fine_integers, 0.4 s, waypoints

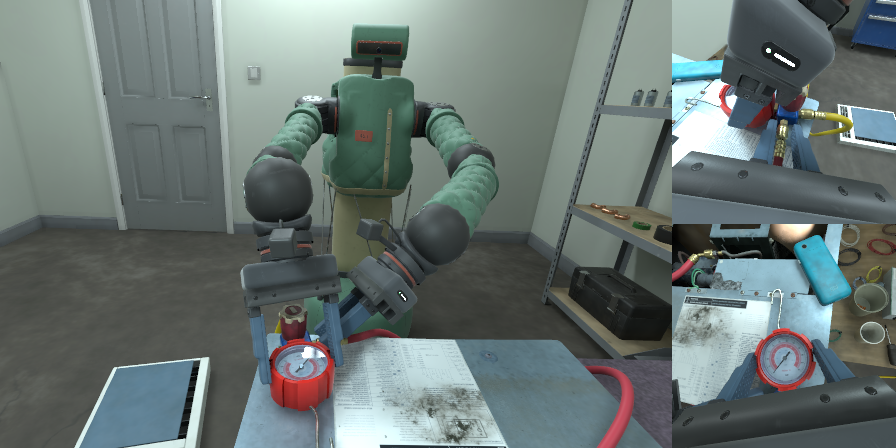R 1203 -205 37, 49 19 -85, 34 -94 -1, 75. L 1133 -175 26, 31 -73 -61, -95 -24 -19, 21. Camera 1543 -185 336, -94 3 -34, 2 100 4
120346,-20485,3720,-28830,-4932,-8186,7480,113337,-17482,2569,19058,-16319,11054,2092

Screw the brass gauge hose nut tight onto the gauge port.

120360,-20461,3770,-28902,-4936,-8222,6498,113329,-17509,2474,18989,-17151,12119,0
